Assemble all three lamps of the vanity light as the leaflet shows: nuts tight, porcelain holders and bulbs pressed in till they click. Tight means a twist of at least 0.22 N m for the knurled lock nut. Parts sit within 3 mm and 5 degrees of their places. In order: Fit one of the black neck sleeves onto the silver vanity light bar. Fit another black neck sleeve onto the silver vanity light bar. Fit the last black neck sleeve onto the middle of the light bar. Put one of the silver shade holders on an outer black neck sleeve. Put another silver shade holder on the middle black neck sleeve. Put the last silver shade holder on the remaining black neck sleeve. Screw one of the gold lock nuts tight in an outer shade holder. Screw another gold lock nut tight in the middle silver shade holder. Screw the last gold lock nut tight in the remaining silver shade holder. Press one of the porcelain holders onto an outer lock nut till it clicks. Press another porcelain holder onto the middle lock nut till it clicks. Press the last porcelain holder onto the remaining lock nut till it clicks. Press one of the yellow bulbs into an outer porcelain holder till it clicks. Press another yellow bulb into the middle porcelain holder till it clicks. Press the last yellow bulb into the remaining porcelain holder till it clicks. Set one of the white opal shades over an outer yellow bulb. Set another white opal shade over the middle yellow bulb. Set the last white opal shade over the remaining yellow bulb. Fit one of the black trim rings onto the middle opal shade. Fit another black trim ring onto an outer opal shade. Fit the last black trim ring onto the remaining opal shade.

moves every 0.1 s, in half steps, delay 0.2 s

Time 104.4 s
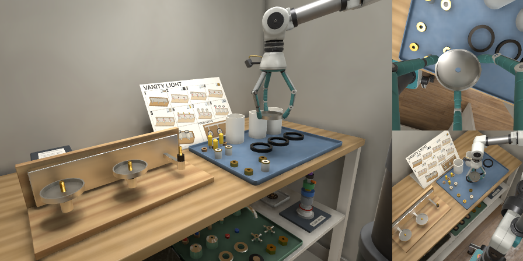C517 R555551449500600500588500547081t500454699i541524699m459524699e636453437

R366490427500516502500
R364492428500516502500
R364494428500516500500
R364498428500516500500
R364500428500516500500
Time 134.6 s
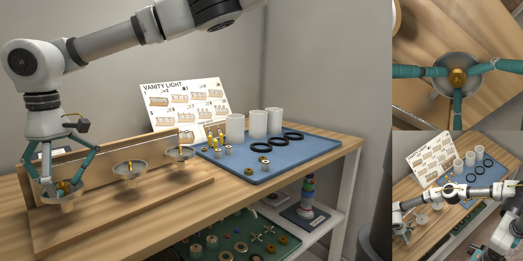C517 R424575366500600500448500414035t500476667i521512667m480512667e509477380

R502498498502350500500
R502498498500350500500
R502498498500350500500
R502498498500350500500
R504498497502350500500
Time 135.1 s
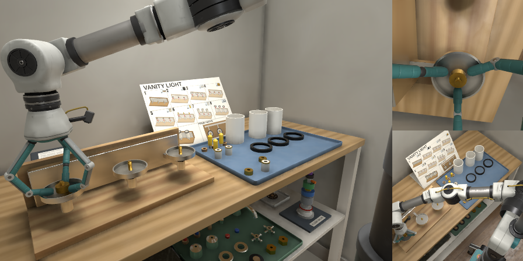C517 R424575366500600500543500410035t500476667i521512667m480512667e509477380

R504496497502348500500
R502496498502348500500
R502496498500350500500
R502498498500350500500
R502498498500350500500
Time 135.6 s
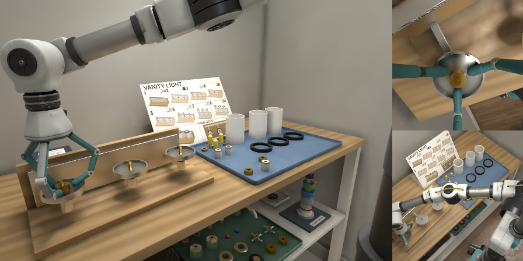C517 R424575366500600500599500488035t500476667i521512667m480512667e509476380

R502498498500350500500
R502498498500350500500
R502498498500350500500
R502498498500350500500
R502498498500350500500
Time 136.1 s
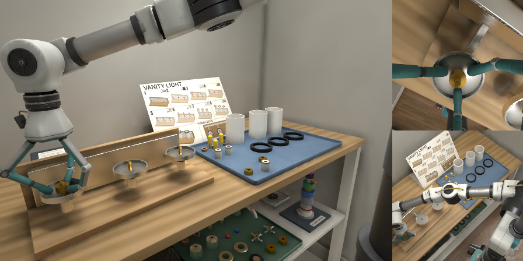C517 R424575366500600500564500577035t500476667i521512667m480512667e509476380

R502496498500350500500
R502496498500350500500
R502496498502348500500
R502498500502350500500
R502498498500356500500
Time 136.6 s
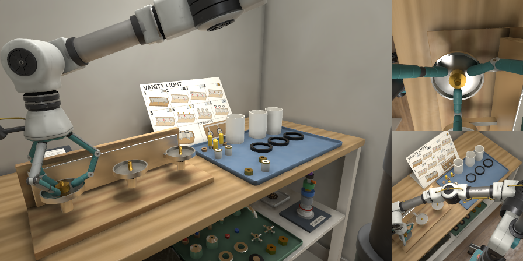C517 R424575366500600500471500596035t500476667i521512667m480512667e509476380

R502498498500394500500
R502498498500436500500
hold
hold
hold
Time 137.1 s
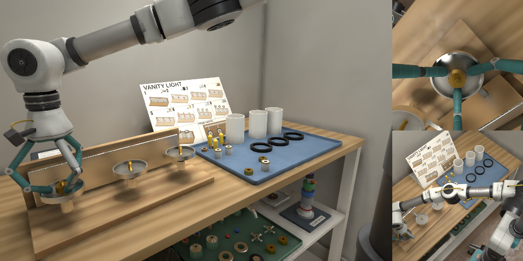C517 R424575366500600500418500557035t500476667i521512667m480512667e509476380

hold
R504498497500504500500t500502500i498499500m502499500
R504498497500508500500t500504500i496498500m504498500
R504498497500512500500t500504500i496498500
R502496498500516500500t500504500i496498500m504498500
R502496498500526500500t500504500i496498500m504498500
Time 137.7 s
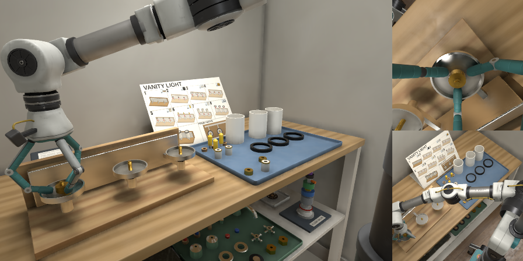C517 R424575366500600500419500558029t500479667i518511667m482510667e509476380

R502496498500540500500t500504500i496498500m504497500
R502498498500574500500t500501500i499500500m500499500
R502498498500606500500t500504498i495497497m505496497
R502498498500630500500t500508495i490495494m510493494
R502498498500642500500t500511493i486493492m513491492
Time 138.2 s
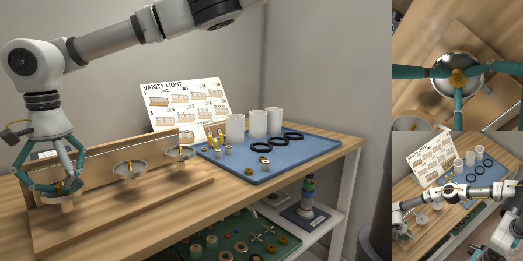C517 R424575366500600500437500578023t500482668i516509668m485510668e509476380

R502498498500646500500t500509495i489495494m510493494
R502498498500648500500t500507496i491496495m508494495
R502498498500648500500t500508496i490495495m510494494
R502498498500648500500t500509495i489494494m512493493
R502496498500648500500t500510494i488493493m513492492
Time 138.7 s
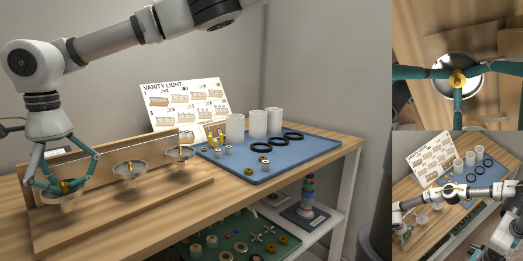C517 R424575366500600500525500597021t500483666i515509667m485509667e508476380

R502496498500648500500
R502496498500648500500
R502496498502650502500t500509495
R502496498502650500500
R502496498502650500500
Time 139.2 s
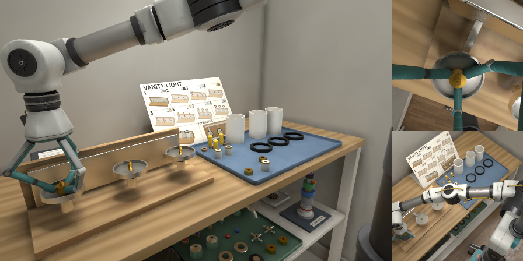C517 R424576366500600500594500533021t500483666i515509667m485509667e509477380

R502496498500648500500
R502496498500648502500
R502496498500648502500
R502496498500648502500t500506497i491495495m509494495
R502496498500648500500t500507497i490495495m510494494
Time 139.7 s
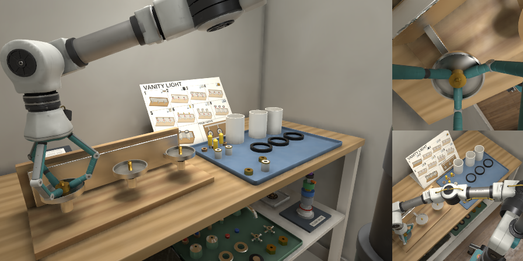C517 R424576366500600500580500440021t500483666i515509667m486509667e509477380

R502498498500648500500t500508496i489494494m511493493
R502498498500648500500t500510495i487493493m513492492
R502498498500650500500t500508496i489494494m511493493
R502496498500650500500t500510495i487493493m513492492
R502496498500650500500
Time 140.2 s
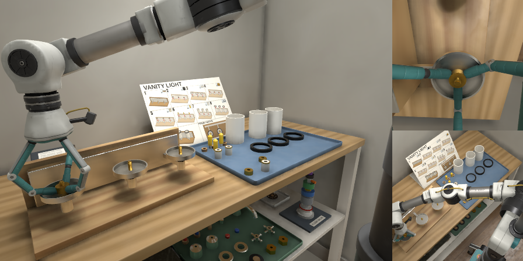C517 R424576366500600500495500400021t500483666i515508667m486509667e509477380

R502496498500648500500
R502496498500640500500i487494493
R502496498500604500500
R502496498500562500500
Rt500506497i491496496m509495495
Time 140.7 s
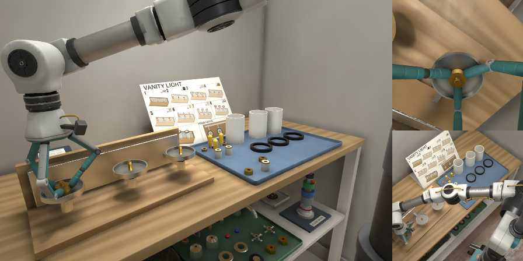C517 R424576366500600500415500448021t500483666i515508667m486509667e509477380

hold
hold
Ri491496495
Rt500505498i493497497m507496496
R502498498500498500500t500502499i498499499m502498499
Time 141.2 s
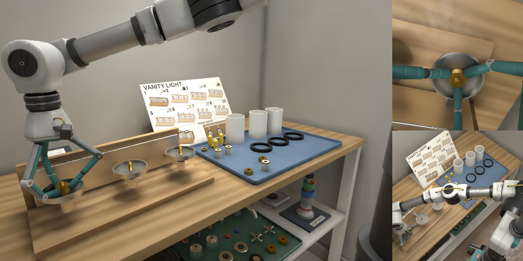C517 R424576366500600500407500464021t500483667i515508667m486509667e509477380

R502498498500494500500t500499500i501500500m499500500
R502498498500492500500t500499500i501501500m499501500
R502498498502490500500t500498500i501501500m498501500
R502498498502484500500t500498500i502501500m498501500
R502498498502472500500t500495500i504502500m496502500
R502498498500436500500i504502500m496502500
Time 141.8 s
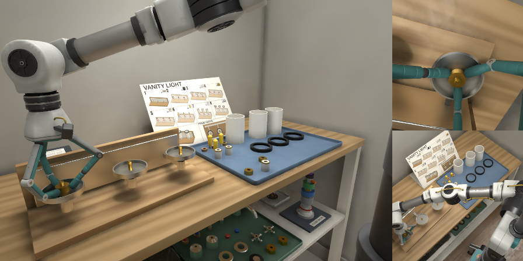C517 R424576366500600500408500460026t500480667i517509667m483510667e509477380

R504498499500400500500t500498500
R504498499500372500500i501501500
R504498499500358500500
R502498498500352500500
R502498498502350500500i501501500
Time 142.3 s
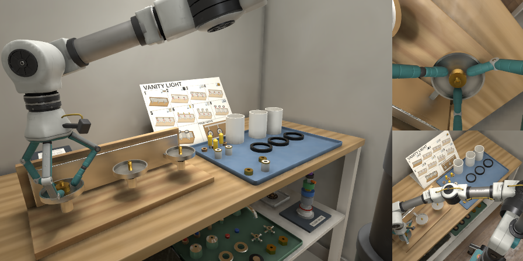C517 R424576366500600500448500414034t500476667i520512667m480512667e509477380

R502498498502350500500
R502498498502350500500
R502498498500350500500
R502498498500350500500i500499500
R502498498500350500500
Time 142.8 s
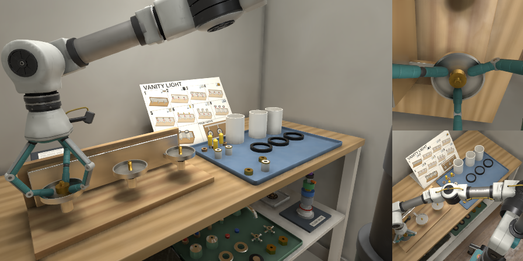C517 R424576366500600500544500410035t500477667i521512667m480512667e509477380

R502498498502350500500
R502498498502348500500
R502498498500348500500
R502498498500350500500i500500501
R502498498500350500500
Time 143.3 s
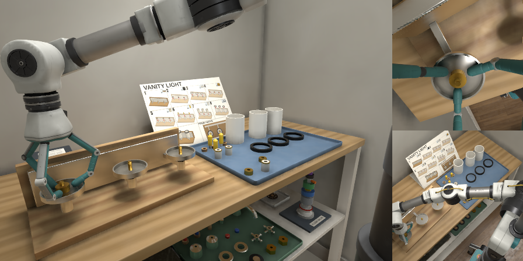C517 R424576366500600500599500488035t500477667i521512667m480512667e508477380

R502498498500350500500
R502498498500350500500
R502498498500350500500
R502498498500350500500
R502498500500350500500
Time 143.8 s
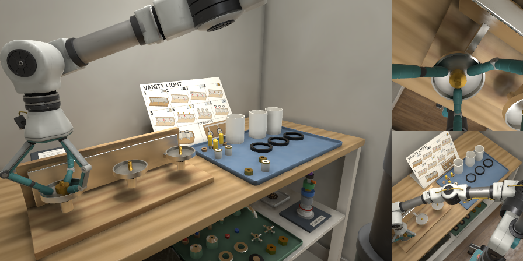C517 R424576366500600500564500577034t500477667i521512668m480512667e508477380

R502498500500350500500
R502498498500350500500i500501499
R502498498500350500500
R502498498500348500500
R502498498500356500500
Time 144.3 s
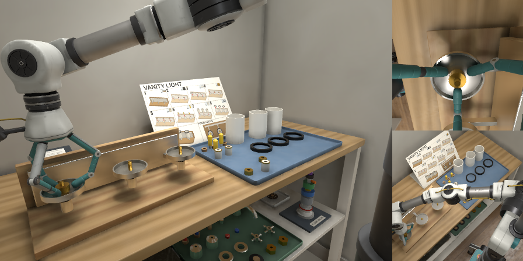C517 R424576366500600500471500596034t500477667i520512667m480512667e508476380

R502498498500394500500
R502498498500438500500
Ri500499501
hold
hold
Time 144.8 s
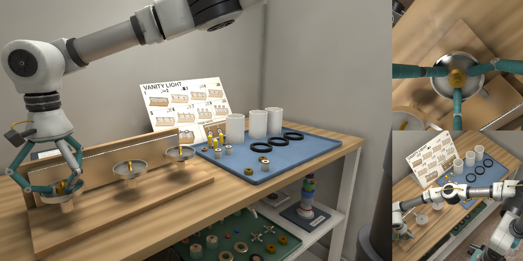C517 R424576366500600500418500558035t500477667i520512667m480512667e509476380

hold
R504498497500502500500t500502500i498499500m502499500
R504498497500506500500t500504500i496498500m504498500
R502498498500510500500t500504500i496498500
R502498498502514500500t500504500i496498500m504498500
R502496498502526500500t500504500i496497500m504498500
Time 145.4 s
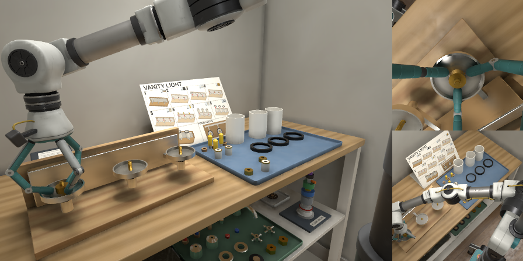C517 R424576366500600500419500558028t500479667i518510667m482510667e509476380

R502496498500542500500t500500501i496497500m504498500
R502496498500574500500t500503498i496498498m503498498
R502498498500604500500t500510494i488494493m511493493
R502498498500628500500t500516490i482491488m517489489
R502498498500638500500t500512493i486493491m513491491
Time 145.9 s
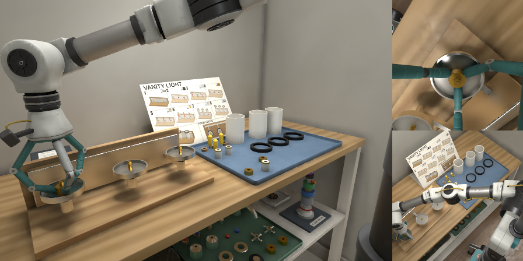C517 R424576366500600500437500577023t500482667i515508668m485510668e508476380

R502496498500644502500i486493491
R502496498500644502500i486492491m514491491
R502496498500646502500i485492491
R502496498500646500500m515490491
R502496498500646500500t500512493i484491490
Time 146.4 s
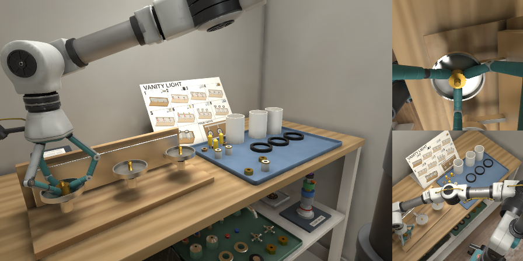C517 R424576366500600500523500597021t500483666i514508667m485509667e509477380

R502496498500646500500m516490490
R502496498500646502500
R502496498500646502500t500513493i483490489m518489489
R502496498500646502500t500515491i481489487m519488487
R502496498500646500500i480489487m520488487
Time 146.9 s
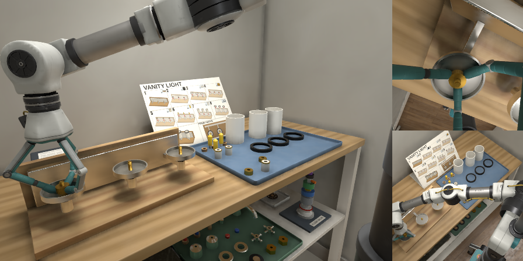C517 R424576366500600500593500537021t500483666i514509667m485509667e508477380

R502496498500646500500
R501496496500646500500
R502496498500646502500
R502496498500646502500
R502496498502646502500
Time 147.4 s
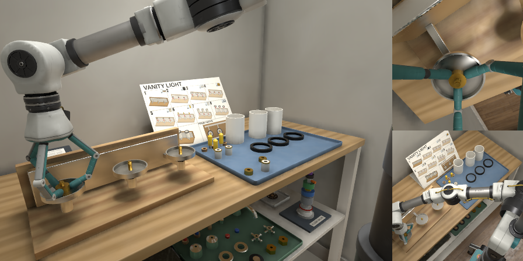C517 R424576366500600500583500445021t500484666i514509667m485509667e508477379

R500496498502642500500
R500496498502626500500
R500496498502608502500
R502496498502592502500
R502496498502582502500
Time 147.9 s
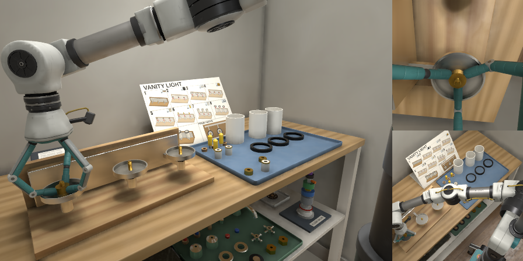C517 R424576366500600500507500400021t500484666i515508667m486510667e508477379

R502496498502570500500t500515492i477492486m517485487
R502496498502558500500
R502498498502548500500
R502498498502542500500t500514492i475496485m515480486
R502496498502540500500i475498485
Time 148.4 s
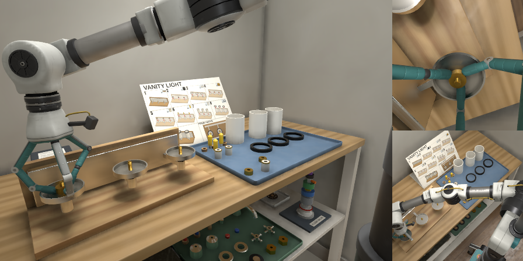C517 R424576366500600500459500409022t500484666i517504667m488514667e509477380

R500496498502538500500
R500496498502530500500t500514493i474499486m514478486
hold
hold
Ri474500486m513477485
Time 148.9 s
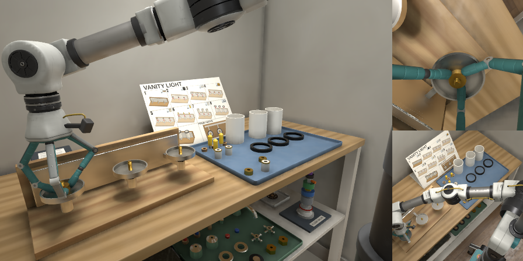C517 R424576366500600500439500421022t500484666i516504667m488514667e509477380

hold
Ri474501486m513476485
Rt500511494i483495490m514486489
Rt500504498i494498497m504494497
Rt500499500i501498500m500501500
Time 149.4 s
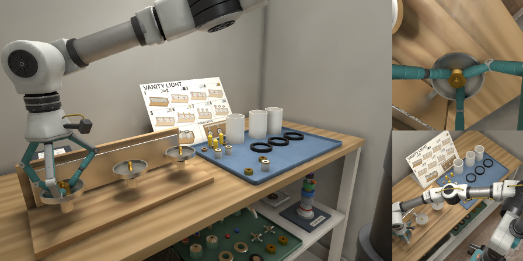C517 R424576366500600500437500422021t500483666i514508666m487512667e509477380

Rt500499500i502499500m499501500
Rt500498500i502500500m498502500
Rt500498500i501501500m497501500
R504494497t500495500i505504500m494502500
R504480499500494500500t500493500i507506500m492501500
R508462501500488500500i505505500m493500500
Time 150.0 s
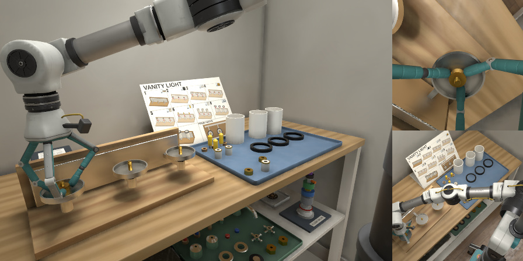C517 R424576366500600501437500423027t500480667i518507667m485514667e508477379

R519448507500476500500t500497500
R535440514500464500500t500499501m498499500
R555444525500456500500t500500501
R570450533500452498500
R586462540500452498500
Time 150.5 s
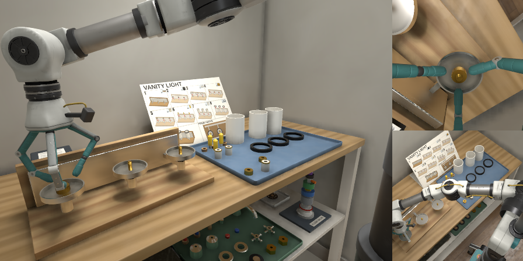C517 R426568367499600501447500415041t500473667i524513667m477514667e512472391

R595470545500450498500
R606478549498450498500
R612482552498450498500
R619488555500450498500
R622492558500450498500
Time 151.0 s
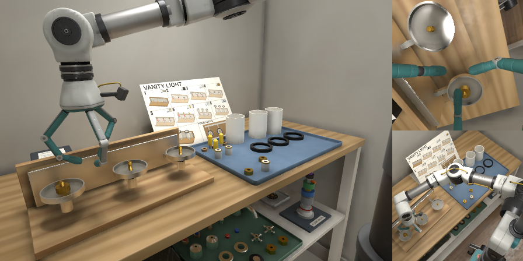C517 R443562376499600501477501403041t500473668i524513667m477514667e525467413

R624496560500450498500
R628502559500450498500
R630506561500450498500
R632508561500450498500
R632510563500450498500
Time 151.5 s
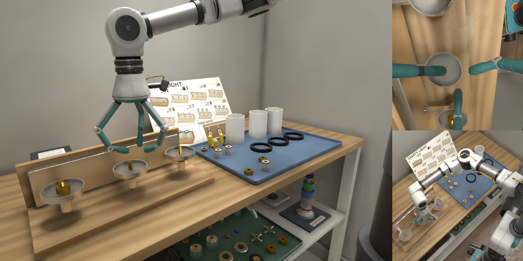C517 R467561388499600500511501401041t500473668i524513667m477514667e545464430

R632514563500450498500
R632518563502450498500e622484550
R630520561502450498500
R628524559502450498500
R625526558500450498500
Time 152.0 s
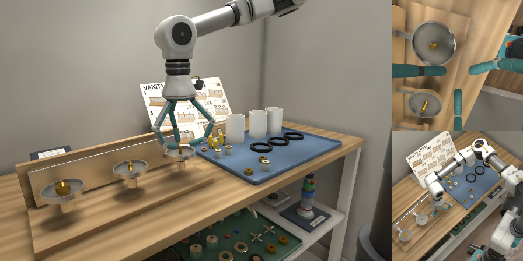C517 R492564400499600500543501410041t500473668i524513667m477514667e568462442

R623530556500450498500
R619530555500450498500
R613534554500450498500
R606536549500450498500e608492504
R597540546500450500500
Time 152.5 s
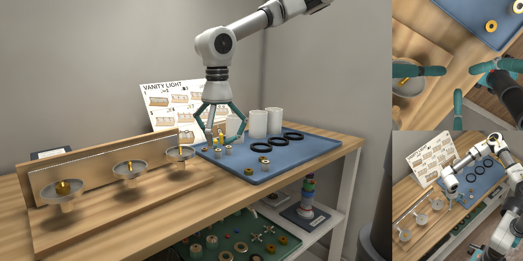C517 R516570412500600500570501429041t500473668i524513667m477514667e592461446

R588542542502450500500
R575546534502450500500
R561548526502452500500
R539548516500462500500
R522544508500472498500
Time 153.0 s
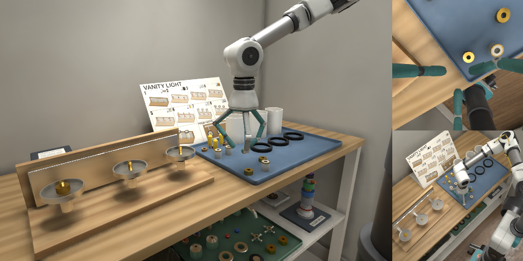C517 R534578421500600500590501456041t500473668i524513667m477514667e607461445

R509532503
hold
hold
hold
hold
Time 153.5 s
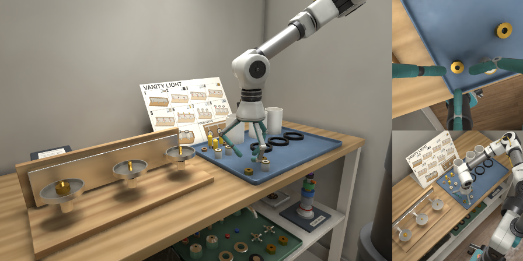C517 R537585423500600500595500470041t500473668i524513667m477514667e608463445

hold
hold
R499498496
hold
R497498496
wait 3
R501512496
R501530496
